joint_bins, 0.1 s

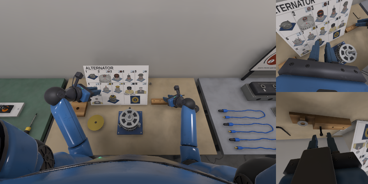R joints 5 -1 96 27 -61 138, 560 -169 67, 59 34 -73, -51 86 0, 32. L joints 28 -3 136 39 -103 139, 457 264 266, 60 -38 -71, -53 -85 0, 20. Torso joints 786. Base. Camera 99 5 848, 53 4 -84, 8 -100 0

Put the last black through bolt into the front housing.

128 128 129 128 128 128 0 128 128 128 128 128 128 55 128 128 128 128
